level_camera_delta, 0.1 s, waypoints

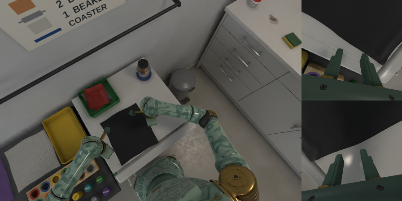R -5 882 169, -3 99 -10, -28 9 96, 33. L -217 879 17, 11 99 0, 80 -8 -59, 34. Base. Camera 1795, 0 95 31, 100 0 0

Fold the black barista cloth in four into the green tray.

R497501503503492499503 L499500505500507503500 B500500500
